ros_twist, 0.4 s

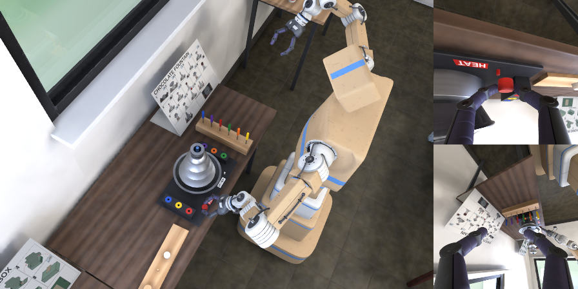R 400 -300 376, 32 55 -77, -86 50 0, 65, tips 0 -41 146, 0 40 147. L 360 462 58, 68 21 -71, -29 96 0, 23, tips 0 20 146, 0 -19 146. Base. Camera 104 993 1647, 20 -46 -87, -88 -48 5

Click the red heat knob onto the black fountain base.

right_twist: {linear: {x: 0.000, y: 0.000, z: 0.000}, angular: {x: 0.00, y: 0.00, z: 0.00}}
right_gripper: {position: 0.066}
right_thumb: {thumb_x: 0.000, thumb_y: 0.000, thumb_z: 0.000}
right_index: {index_x: 0.000, index_y: 0.000, index_z: 0.000}
left_twist: {linear: {x: 0.019, y: -0.024, z: -0.002}, angular: {x: 0.00, y: 0.00, z: -0.07}}
left_gripper: {position: 0.008}
left_thumb: {thumb_x: 0.000, thumb_y: 0.000, thumb_z: 0.000}
left_index: {index_x: 0.000, index_y: 0.000, index_z: 0.000}
cmd_vel: {linear: {x: 0.000, y: 0.000}, angular: {z: 0.000}}
